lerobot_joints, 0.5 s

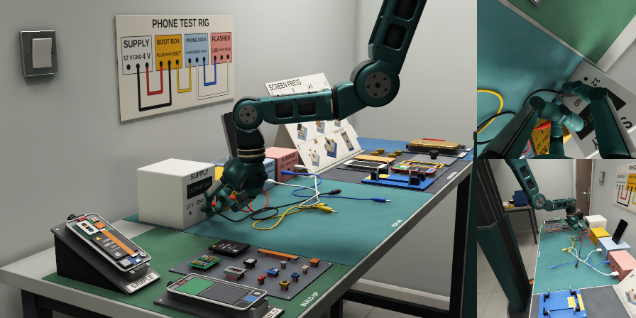R joints -34 10 74 2 -88 29, 450 200 33, 59 5 -81, 81 7 59, 30, tips 0 29 106, 17 10 152, -19 11 152. Torso joints 819. Base. Camera -382 1264 454, 58 -79 -22, -81 -59 -1
{"j1.pos": -33.6, "j2.pos": 10.1, "j3.pos": 74.2, "j4.pos": 1.9, "j5.pos": -87.8, "j6.pos": 28.8, "grip.pos": 20, "thumb_x.pos": 0.0, "thumb_y.pos": 29.3, "thumb_z.pos": 106.2, "index_x.pos": 16.9, "index_y.pos": 9.7, "index_z.pos": 152.0, "middle_x.pos": -18.5, "middle_y.pos": 10.7, "middle_z.pos": 151.9, "t1.pos": 818.7, "forward.pos": 0.0, "left.pos": 0.0, "turn_left.pos": 0.0}

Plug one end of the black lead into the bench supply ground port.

{"j1.pos": -33.6, "j2.pos": 10.2, "j3.pos": 74.0, "j4.pos": 2.0, "j5.pos": -87.8, "j6.pos": 28.7, "grip.pos": 20, "thumb_x.pos": 0.0, "thumb_y.pos": 29.3, "thumb_z.pos": 105.6, "index_x.pos": 16.9, "index_y.pos": 9.5, "index_z.pos": 151.6, "middle_x.pos": -18.3, "middle_y.pos": 10.7, "middle_z.pos": 151.9, "t1.pos": 818.7, "forward.pos": 0.1, "left.pos": 0.0, "turn_left.pos": 0.0}
